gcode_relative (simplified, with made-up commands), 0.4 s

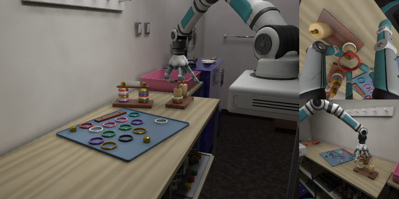R 544 -406 143, 0 -1 -100, 17 98 -1, 55, tips 0 -36 137, 104 -33 137, 21 28 136, -21 28 136, -104 -33 137. Base. Camera 36 965 443, 43 -86 -27, -89 -45 0

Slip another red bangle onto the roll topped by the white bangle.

G91 G1 X0.0 Y1.2 Z-9.0 A0.0 B0.0 C0.0 S39.5
